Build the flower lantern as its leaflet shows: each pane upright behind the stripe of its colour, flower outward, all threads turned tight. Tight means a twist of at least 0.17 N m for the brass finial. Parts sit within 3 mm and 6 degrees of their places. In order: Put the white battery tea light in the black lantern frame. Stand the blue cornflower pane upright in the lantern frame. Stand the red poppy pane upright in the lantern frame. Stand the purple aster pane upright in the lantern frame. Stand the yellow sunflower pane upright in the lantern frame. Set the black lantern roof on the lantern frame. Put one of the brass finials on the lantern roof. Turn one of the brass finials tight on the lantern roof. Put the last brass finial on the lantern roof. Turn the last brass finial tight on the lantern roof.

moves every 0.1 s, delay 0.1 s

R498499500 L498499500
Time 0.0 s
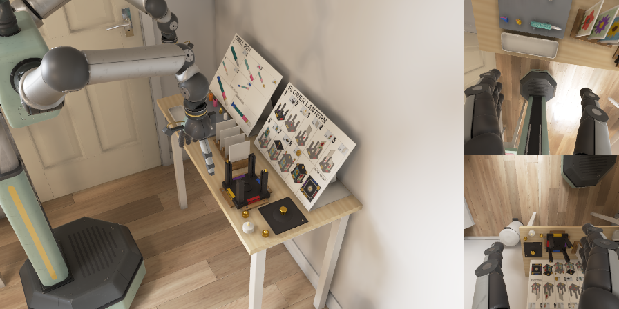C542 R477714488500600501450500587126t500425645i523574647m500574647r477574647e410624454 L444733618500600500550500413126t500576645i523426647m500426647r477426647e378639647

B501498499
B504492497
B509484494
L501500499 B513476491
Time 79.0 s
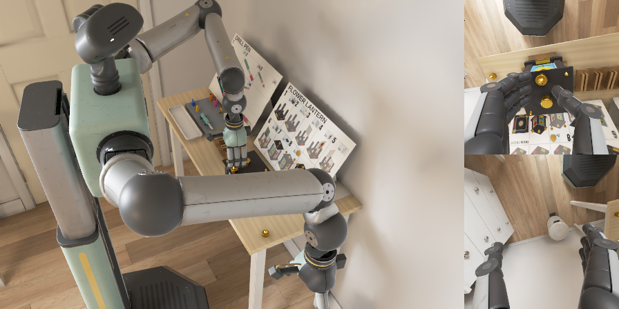C542 R542715373500600501477499597126t500425645i523574647m500574647r477574647e469624359 L503757527500600498482502598034t500527645i523475646m500475647r477475647e480655592

hold
L499500501500500499500
hold
hold
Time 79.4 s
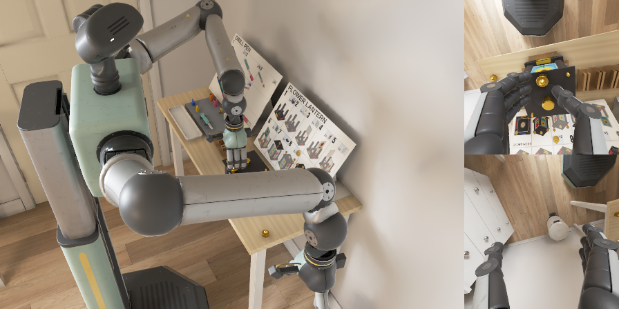C542 R542714373500600501477500597126t500425645i523574647m500574647r477574647e469624359 L503758527501600497483503599034t500527645i523475646m500475647r477475647e480656592

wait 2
L499503501
L499508501
L499514501
L498518501500500501500t500498500i500501500m500502500r500502500
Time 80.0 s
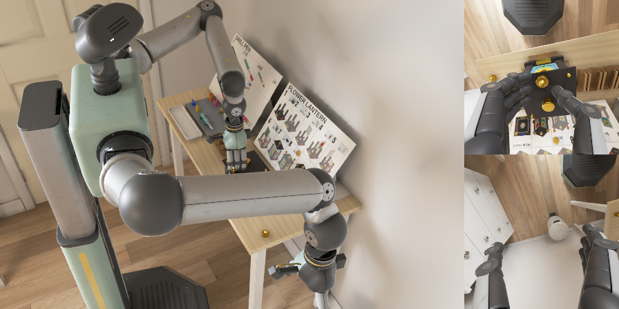C542 R542715373500600501477499597126t500425645i523574647m500574647r477574647e469624359 L503760527501600497483503598034t500527645i523475646m500475647r477475647e481657591

L499515501m500501500r500501500
L499511500t500494498i500503499m500503499r500503499
Lt500499500i500502500m500502500r500502500
L498502500t500496499i500502500m500502500r500502500
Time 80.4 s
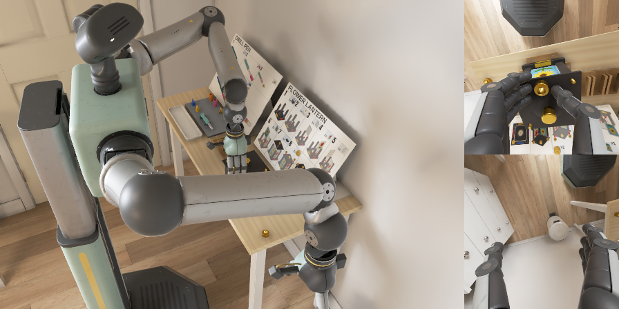C542 R542715373500600501477499597126t500425645i523574647m500574647r477574647e469624359 L503766527500600498483502599031t500525644i523476646m500476646r477476646e482662591

Lt500493498i500503499m500503499r500503499
Lt500488497i500506499m500506499r500506499
Lt500488497
Lt500491497i500505499m500506499r500506499
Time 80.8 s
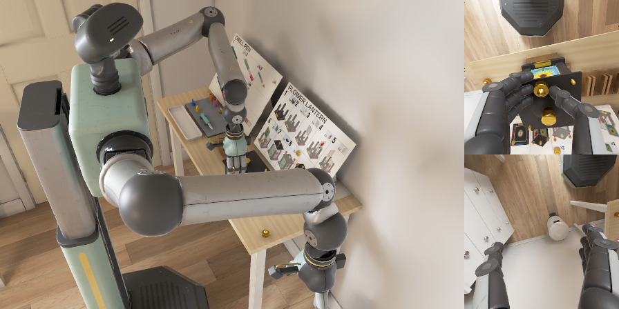C542 R542715373500600501477499597126t500425645i523574647m500574647r477574647e469624359 L503767527500600498483502599024t500521643i523478646m500479646r477479646e482662591

Lt500492498i500504499m500508498
Li500504499r500504499
Lm500509498
Lt500492498
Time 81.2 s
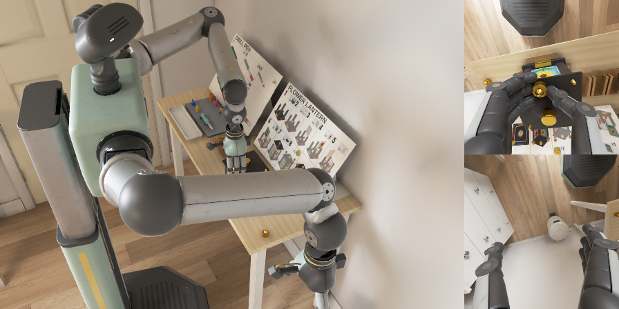C542 R542715373500600501477499597126t500425645i523574647m500574647r477574647e469624359 L503767527500600497483503599019t500516643i523485645m500479646r477485645e482662591

Lm500510498r500502500
L499497501i500501500
L499491501t500492497i500502500m500511498
L497483503500494500500
L495477507500483500500t500492497m500513496r500501500
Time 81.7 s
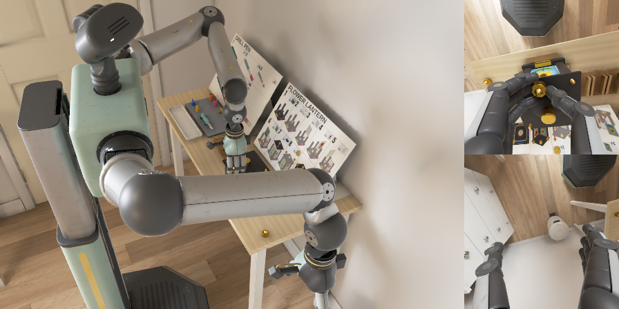C542 R542715373500600501477499597126t500425645i523574647m500574647r477574647e469624359 L503765527500600497483503599019t500515643i523487644m500478647r477488644e482661591

L493477511501470500500i500501500m500514496r500502500e489489510
L491484514501459500500e488492511
L490488516500453500500e486496513
L491490517500451500500e485489513
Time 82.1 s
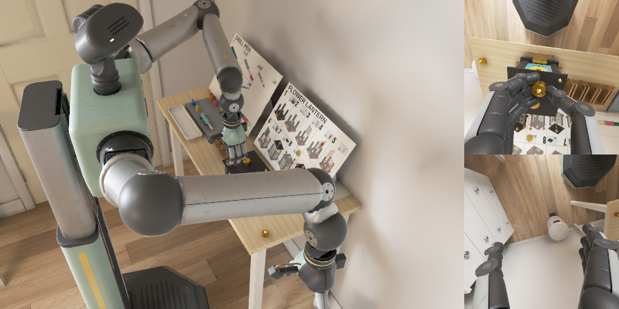C542 R542714373500600501477499597126t500425645i523574647m500574647r477574647e469624359 L501757531501600498445502584018t500515643i523488644m500479647r477489644e477657595

L491491516500454500500t500493498e487487508
L491493514500457500500t500494498m500513496r500499500e488493509
L493498511500468500500e492501507
L496505506500483500500t500494499i500499501e498504503
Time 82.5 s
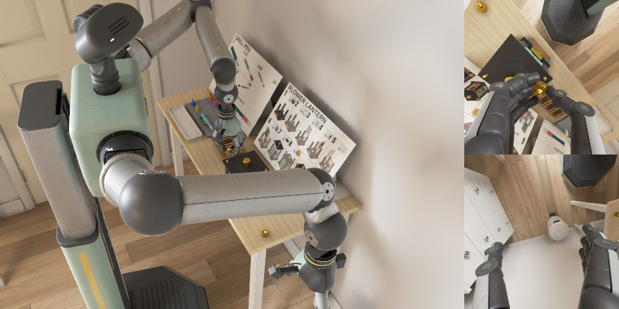C542 R542714373500600501477499597126t500425645i523574647m500574647r477574647e469624359 L497753537502600499405502530019t500515643i523488644m500479647r477490644e471653601

L498508502t500495499e502506500
L499505501500499500500m500512497r500499501
Lt500495498i500499500m500509497
L498500500t500496499r500498501
